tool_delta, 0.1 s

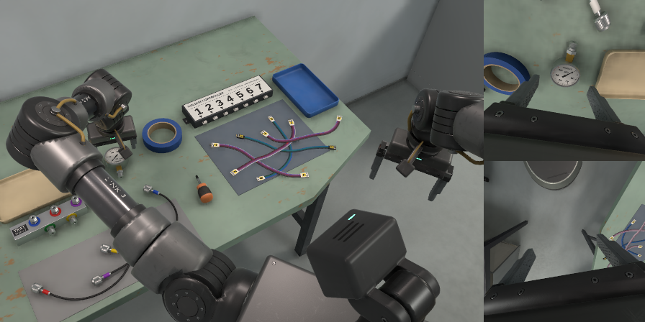R 372 811 600, 0 100 0, -91 0 41, 110. L -275 1052 862, -9 96 25, -95 0 -32, 86. Camera 1124, 5 78 62, 100 -6 0

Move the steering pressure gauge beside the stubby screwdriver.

R501500500 L501501511501499500500
